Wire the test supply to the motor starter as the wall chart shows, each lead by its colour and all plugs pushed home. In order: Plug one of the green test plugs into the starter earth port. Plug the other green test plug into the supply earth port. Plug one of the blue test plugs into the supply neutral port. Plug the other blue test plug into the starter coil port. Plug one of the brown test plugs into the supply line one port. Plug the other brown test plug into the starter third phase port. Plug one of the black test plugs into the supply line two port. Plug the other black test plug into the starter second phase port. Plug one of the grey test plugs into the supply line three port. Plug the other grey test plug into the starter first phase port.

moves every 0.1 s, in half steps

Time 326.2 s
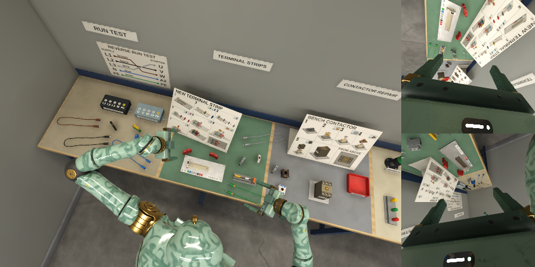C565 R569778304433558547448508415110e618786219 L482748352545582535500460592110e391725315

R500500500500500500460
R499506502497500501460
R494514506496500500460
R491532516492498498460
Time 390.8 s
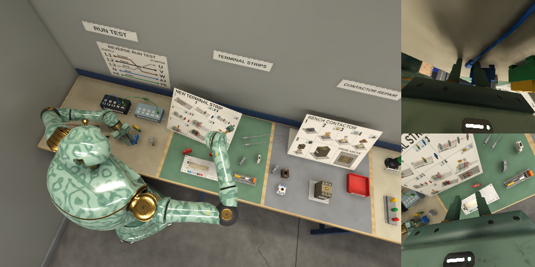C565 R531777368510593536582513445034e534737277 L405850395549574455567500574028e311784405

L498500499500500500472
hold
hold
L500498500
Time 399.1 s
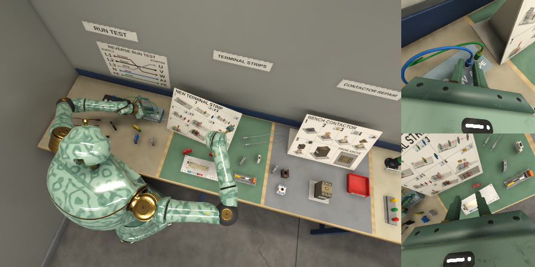C565 R531777368510593536582513445034e534737277 L436834445567567531542500409021e328780418

L479476488
L476470489
L472464489497498501500
L456448485489492503500
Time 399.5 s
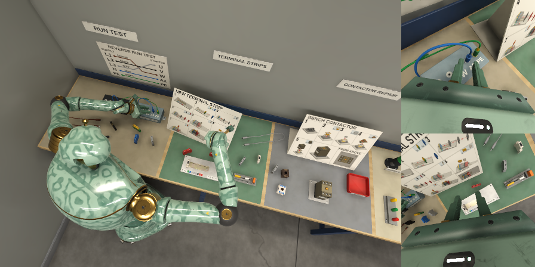C565 R531777368510593536582513445034e534737277 L431828443567567532543500410021e323776418

L435434481477484505512
L417434482458470509500
L407442483443454512500
L399452485436446513500
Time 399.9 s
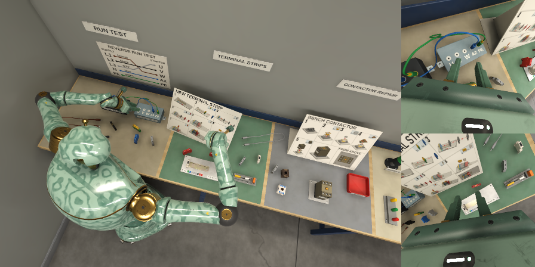C565 R531777368510593536582513445034e534737277 L414814439556579524562479424033e311762415

L391462486434442512500
L386474488435436510500
L385486489438432509500
L386500492441430509500
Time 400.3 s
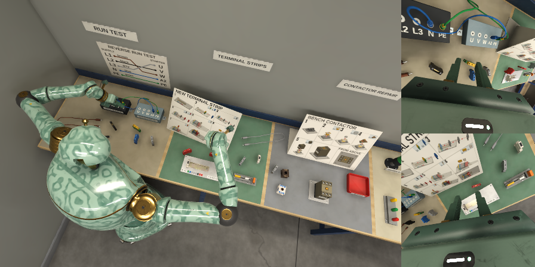C565 R531777368510593536582513445034e534737277 L389809436543590506588460476033e299749406

L386510497443428508500
L387522498446424507500
L393534496449422506500
L403546497451422505500
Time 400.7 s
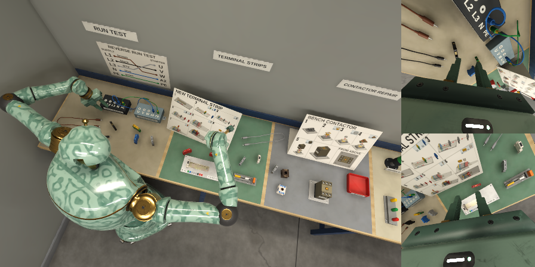C565 R531777368510593536582513445034e534737277 L368812436540592493587465535033e291739396

L411558499455420503500
L425572500458418502500
L436580499463420500500
L454580500470436500500
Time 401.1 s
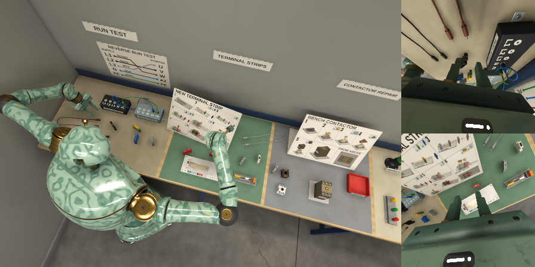C565 R531777368510593536582513445034e533737277 L349829435546588488542491590033e290738393

L470574500480454498500
L484560500491474500500
L491542500497490501500
L496526498
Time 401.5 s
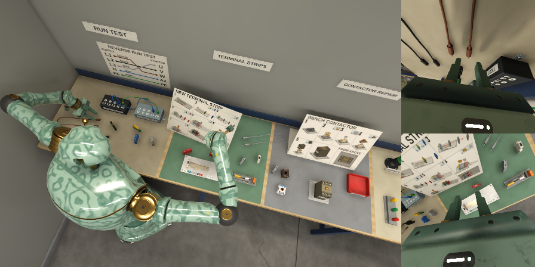C565 R531777368510593536582513445034e534737277 L345841436550586490521500598033e292743397

L500516500
L500506500
hold
hold
hold
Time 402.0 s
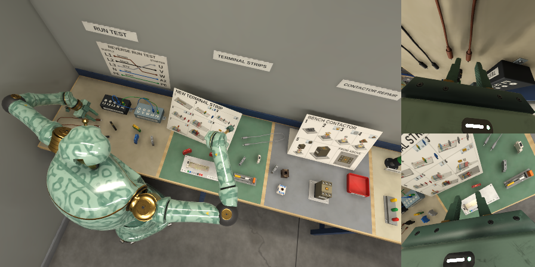C565 R531777368510593536582513445034e534737277 L345844436549586490521500598033e292744397

L501502498500496500500
L503506499500490500500
L503510499499486502500
L504510497499486502500
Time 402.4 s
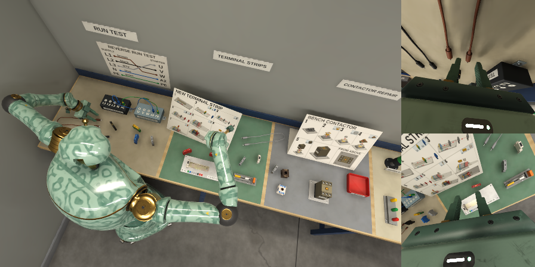C565 R531777368510593536582513445034e534737277 L345845436550587493514500599033e292744398

L504510497500488500500
L503510499
L502510501
L500510500
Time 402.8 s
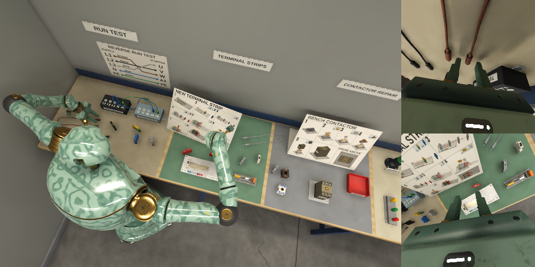C565 R531777368510593536582513445034e534737277 L346848435550586495509500600033e293745398

L498510499
L498510499
L500510500
L500512500
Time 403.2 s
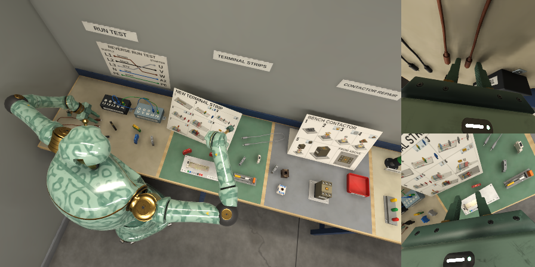C565 R531777368510593536582513445034e534737277 L346850435550586495509500600033e293746399

L500512500
L500510500
L500500500
hold
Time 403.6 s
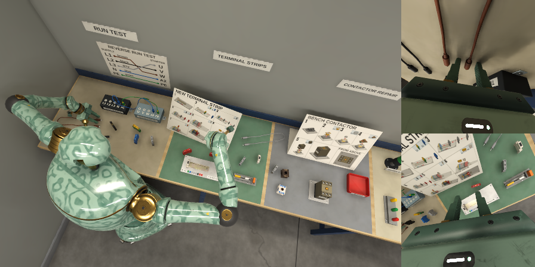C565 R531777367510593536582513445034e534737277 L346851435550586495509500600033e293747399

hold
hold
hold
hold
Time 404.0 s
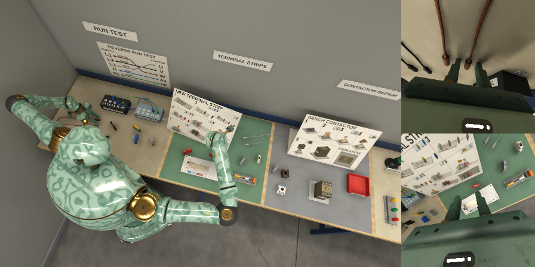C565 R531777368510593536582513445034e534737277 L346851435550587495509500600033e293747399

L501500498500500500467
hold
hold
hold
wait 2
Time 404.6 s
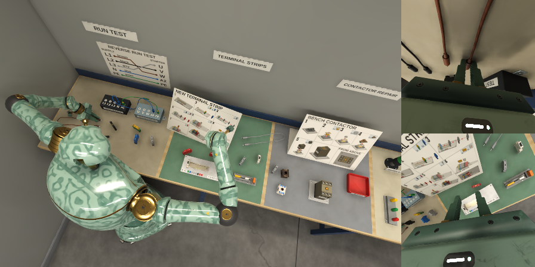C565 R531777368510593536582513445034e534737277 L346851435550587495509500600012e293747399

L498486499
L498472499
L502448501502502501500
L503428504505504503500
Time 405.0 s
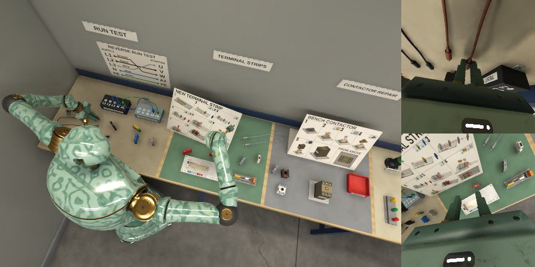C565 R531777368510593536582513445034e534737277 L346845435550587496510500600012e292743397

L504410509519518506500
L507402515535532508500
L509408521544542511500
L510420524550548514500
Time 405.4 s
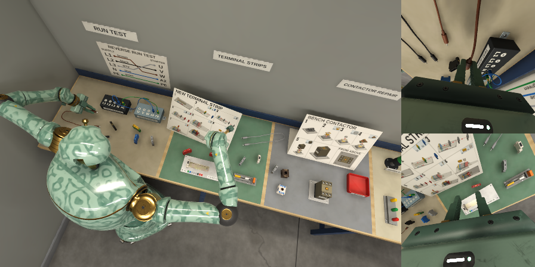C565 R531777368510593536582513445034e534737277 L347825439544590507531478593012e289730389

L511430529551548514500
L512440532551548514500e496476475
L513450535551550514500
L513458535550550516500
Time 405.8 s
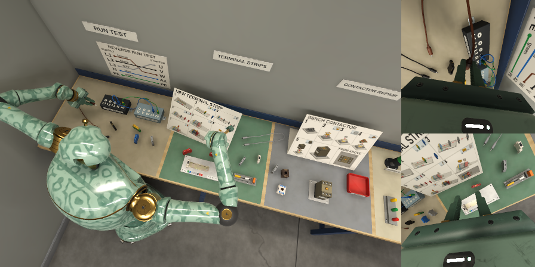C565 R531777368510593536582513445034e534737277 L349812445540588527564453561012e288724383

L515468535550550516500
L514476537549550515500
L514484537550550516500
L512492536551550514500
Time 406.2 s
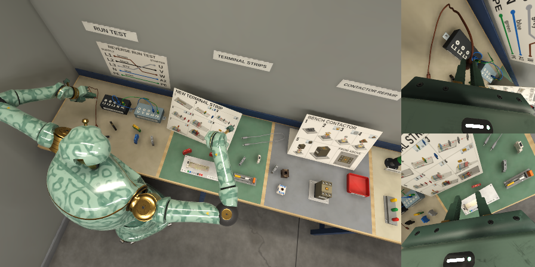C565 R531777368510593536582513445034e534737277 L352806453542580543585448512012e288723383

L511500534551550514500
L511508534550548516500
L510518531550548516500
L510524528550548516500
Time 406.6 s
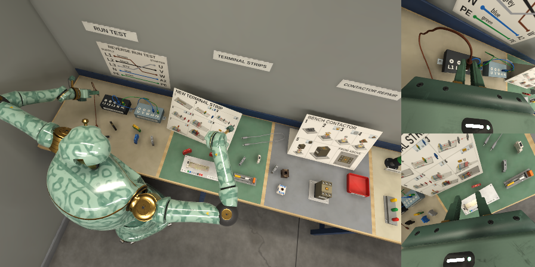C565 R531777368510593536582513445034e534737277 L355807460551568553586461467012e288729386

L506532526550548516500
L506540522549546515500
L506548515540538510500
L503548511530528507500
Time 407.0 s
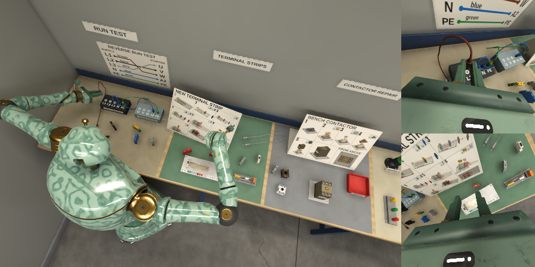C565 R531777368510593536582513445034e534737277 L357817466565552555568493427012e287743389

L502540505518514505500
L499530502505504503500
L498518499
L498510499
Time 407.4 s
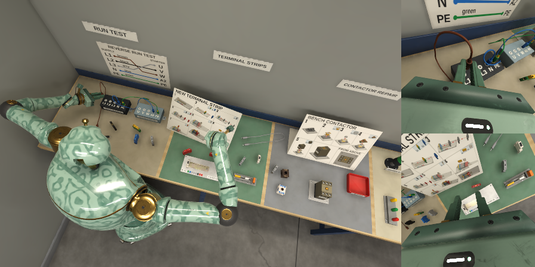C565 R531777368510593536582513445034e534737277 L357823467567549555563501422012e289748392

L500506500
hold
hold
L499498497
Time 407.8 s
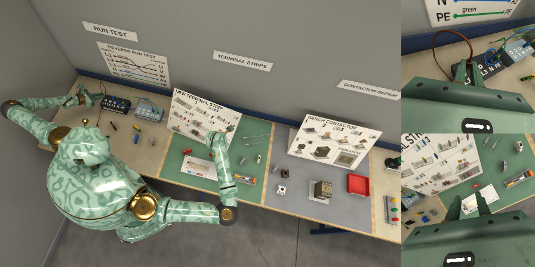C565 R531777368510593536582513445034e534737277 L357824467567550555563500422012e289748392

hold
hold
hold
L498508499
